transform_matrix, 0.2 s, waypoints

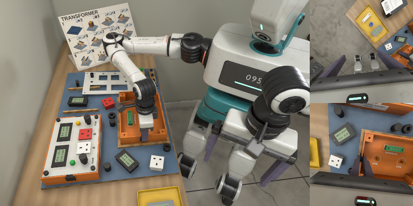R 321 -296 62, 0 0 -100, -82 -57 0, 12. L 440 22 293, 0 0 -100, 0 -100 0, 128. Base. Camera 758 -57 771, -63 -29 -72, -45 89 4
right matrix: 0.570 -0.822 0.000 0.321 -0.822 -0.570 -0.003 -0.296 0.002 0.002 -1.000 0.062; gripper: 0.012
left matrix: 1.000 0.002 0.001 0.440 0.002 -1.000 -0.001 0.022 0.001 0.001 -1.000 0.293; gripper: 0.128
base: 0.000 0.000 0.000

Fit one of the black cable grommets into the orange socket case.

right matrix: 0.570 -0.822 -0.002 0.322 -0.822 -0.570 -0.002 -0.297 0.000 0.002 -1.000 0.061; gripper: 0.024
